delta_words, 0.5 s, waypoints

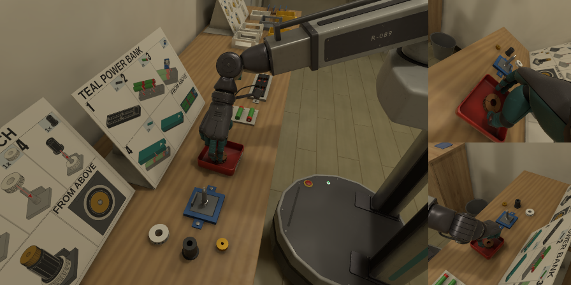R 24 517 524, 0 100 1, -32 1 -95, 50, tips 15 12 122, 24 76 123, 6 77 123, -8 28 66, -17 31 57. Camera 1358, 1 68 73, 100 -1 0

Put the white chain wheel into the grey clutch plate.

R left 31 up 70 near 53 ccw 3 open 9t500498500i500507500m500506500r499503511l499501510
